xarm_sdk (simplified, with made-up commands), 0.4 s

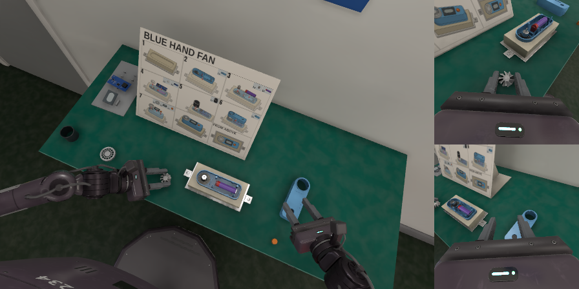R 414 -292 119, 67 47 -57, 58 -82 0, 48. L 361 98 17, 51 -61 -61, -77 -64 0, 34. Base. Camera 227 -87 776, 38 9 -92, 38 -92 6
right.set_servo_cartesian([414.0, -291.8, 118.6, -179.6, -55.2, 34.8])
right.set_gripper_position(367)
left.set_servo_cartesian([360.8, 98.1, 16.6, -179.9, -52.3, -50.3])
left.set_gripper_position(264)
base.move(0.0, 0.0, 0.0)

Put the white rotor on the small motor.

right.set_servo_cartesian([414.3, -291.8, 118.4, -179.6, -55.3, 34.8])
left.set_servo_cartesian([362.8, 92.4, 53.9, -180.0, -52.2, -48.3])
left.set_gripper_position(218)
base.move(0.1, 0.1, 0.0)
